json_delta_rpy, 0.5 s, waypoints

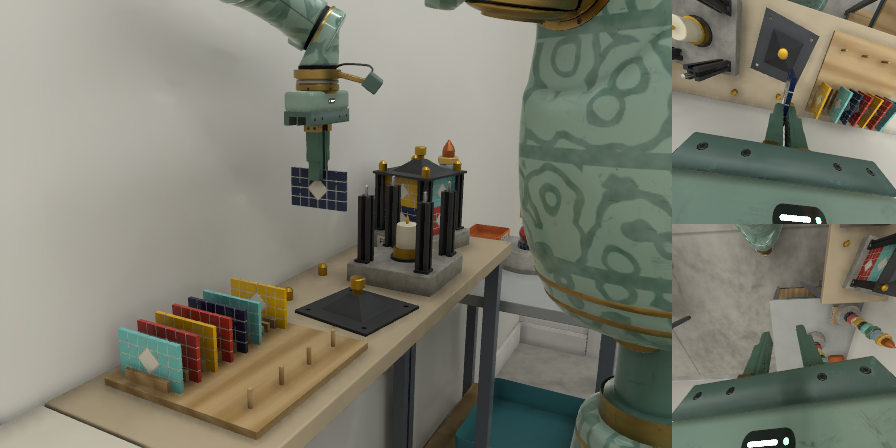R 361 -347 372, 1 0 -100, 78 62 1, 34. L 432 228 218, -1 0 -100, -47 88 1, 5. Base. Camera -383 701 379, 82 -51 -25, -53 -85 0

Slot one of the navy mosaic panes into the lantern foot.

{"right": {"position": {"x": -0.1, "y": -0.1, "z": 0.0}, "rotation": {"roll": 0.1, "pitch": 0.0, "yaw": 0.0}}, "left": {"position": {"x": 51.5, "y": -182.3, "z": 29.0}, "rotation": {"roll": -0.3, "pitch": -0.2, "yaw": 0.0}, "grip": 0.00}, "base": {"forward": 0.0, "left": 0.1, "turn_left": 0.0}}
